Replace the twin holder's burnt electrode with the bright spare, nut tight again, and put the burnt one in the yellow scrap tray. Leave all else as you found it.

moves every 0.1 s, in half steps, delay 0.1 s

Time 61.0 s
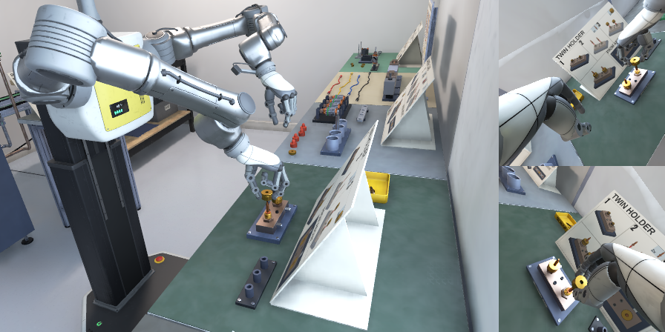C526 R501619449500600500600500508021t516532634i526568635m507569635r489547560e424517399 L516595514500600500427500569011t515468634i516430636m507453580r489457571e502530618

Rt491527490
Rt491526490
R496500498t491526490 L497500496
R496500495t491526490 L496500495
Rt491526490
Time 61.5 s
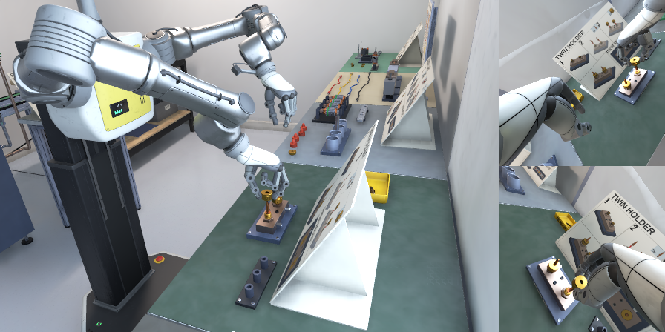C526 R501619449500600500600500507021t516532633i526569635m507569635r489547560e424517399 L516595513500600500427500569011t515468634i516430636m507453580r489457571e502530617

Rt491526490
Rt491526490
Rt491526490
R497504501t491526490
R497510501t491526490
R497516501t491526490
R497520501t491526490
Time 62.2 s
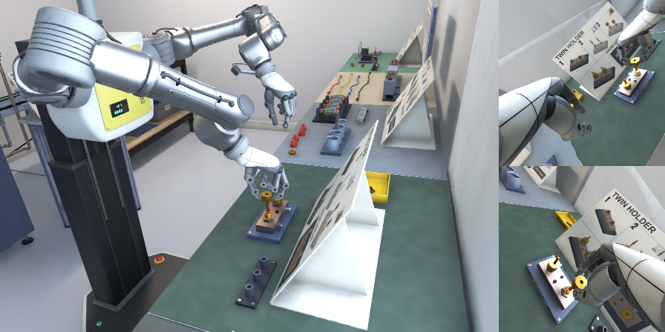C526 R501621448500600500600500508021t516532633i526568635m507569635r489547560e424518399 L515595513500600500427500569011t515468634i516430636m507453580r489457571e502530617

R497524501t491526490
R497524501t491526490
R496524500t491526490
R497522501t491526490
R497518501t491526490
